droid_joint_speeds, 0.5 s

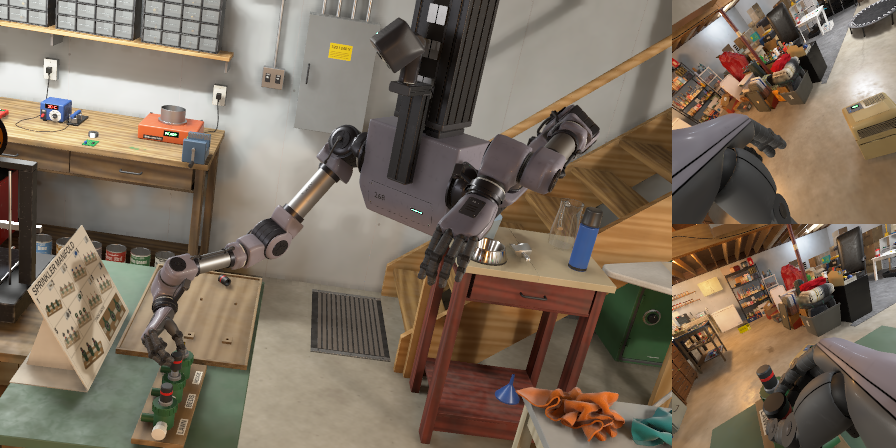R joints 29 14 58 74 -58 -8, 629 -210 136, 0 84 -54, 100 0 1, 21, tips 15 29 124, 22 66 125, 5 65 125, -12 43 56, -28 40 51. L joints -23 143 74 -26 44 166, 592 425 634, 0 0 -100, -100 0 0, 96, tips 15 12 123, 26 -105 124, 5 -106 125, -16 -106 122, -40 -102 103. Torso joints 792. Base. Camera 1705 973 1148, -76 -55 -36, -62 76 16

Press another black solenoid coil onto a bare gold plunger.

[0.06, -0.01, -0.19, 0.07, 0.03, -0.16, 0.93, 0.000, 0.000, 0.000, 0.000, 0.000, 0.000, 0.000, 0.000, 0.000, 0.000, 0.000, 0.000, 0.000, 0.000, 0.000, 0.00, 0.00, 0.00, 0.00, 0.00, 0.00, 0.00, 0.000, 0.000, 0.000, 0.000, 0.000, 0.000, 0.000, 0.000, 0.000, 0.000, 0.000, 0.000, 0.000, 0.000, 0.000, 0.000, 0.000, 0.000, 0.000]
